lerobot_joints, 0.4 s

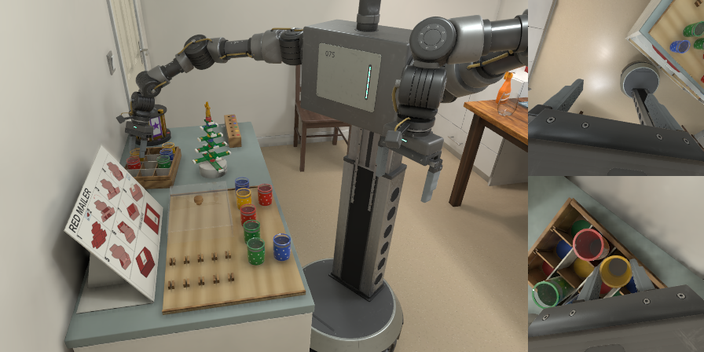R joints 77 69 -111 53 -38 24 72, 507 -711 73, 36 9 -93, 24 -97 0, 48. L joints 140 50 -126 128 -76 26 150, 408 351 359, 0 0 -100, -19 -98 0, 110. Torso joints 842. Base. Camera 1099 646 801, -59 -62 -52, -72 70 -1
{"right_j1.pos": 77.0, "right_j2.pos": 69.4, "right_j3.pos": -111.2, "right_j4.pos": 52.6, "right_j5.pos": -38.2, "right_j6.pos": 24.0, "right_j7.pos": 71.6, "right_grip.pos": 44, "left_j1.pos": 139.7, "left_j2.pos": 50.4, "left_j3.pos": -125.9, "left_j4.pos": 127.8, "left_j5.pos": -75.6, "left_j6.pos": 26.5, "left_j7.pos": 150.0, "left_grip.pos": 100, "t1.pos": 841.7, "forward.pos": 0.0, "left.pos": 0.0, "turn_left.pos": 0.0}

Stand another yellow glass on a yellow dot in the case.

{"right_j1.pos": 76.2, "right_j2.pos": 69.1, "right_j3.pos": -111.0, "right_j4.pos": 52.1, "right_j5.pos": -37.7, "right_j6.pos": 24.3, "right_j7.pos": 71.8, "right_grip.pos": 53, "left_j1.pos": 139.7, "left_j2.pos": 50.4, "left_j3.pos": -125.9, "left_j4.pos": 127.8, "left_j5.pos": -75.6, "left_j6.pos": 26.5, "left_j7.pos": 150.0, "left_grip.pos": 100, "t1.pos": 841.7, "forward.pos": -0.1, "left.pos": 0.0, "turn_left.pos": 0.0}
